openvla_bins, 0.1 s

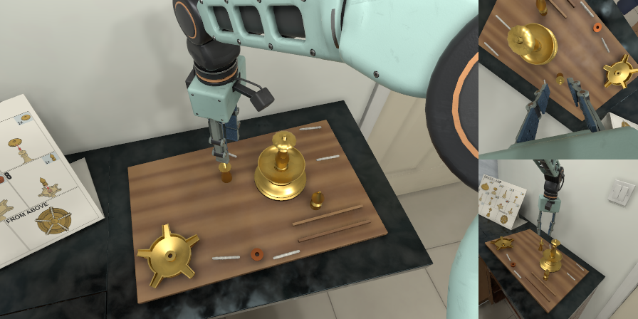R -24 -33 626, 5 55 84, -33 80 -50, 46. Base. Camera 657, -5 -55 -83

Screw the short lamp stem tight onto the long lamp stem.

127 131 133 127 118 115 84 128 128 128
